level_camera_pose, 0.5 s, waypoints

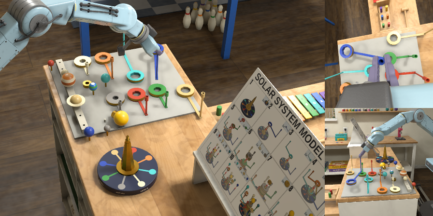R 25 1063 1526, 60 76 25, 38 0 -92, 12. Base. Camera 1236, 3 66 75, 100 -4 0
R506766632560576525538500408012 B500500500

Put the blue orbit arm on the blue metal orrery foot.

R487754602564576488483499402000
